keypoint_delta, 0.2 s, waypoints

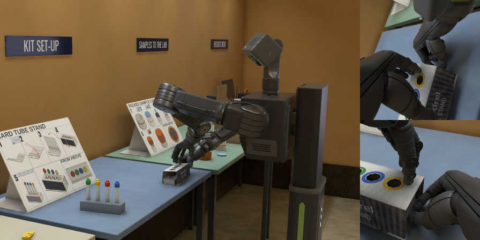R 21 591 2130, -21 80 -56, -93 0 36, 0, tips 14 30 105, 13 49 105, 5 36 63, -9 34 55, -18 33 50. L 33 531 2080, -10 98 -14, 55 -6 -83, 81, tips 12 10 103, 17 -83 106, 3 -90 105, -10 -90 102, -24 -88 86. Base. Camera 605, 0 16 99, 100 -2 0

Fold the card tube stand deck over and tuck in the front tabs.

R500506499504501500495501503t492495500i500500500m500500500r500500500l500500500 L499503501502499499501500498t500500500i501501501m500500500r500501500l500500500 B500500500
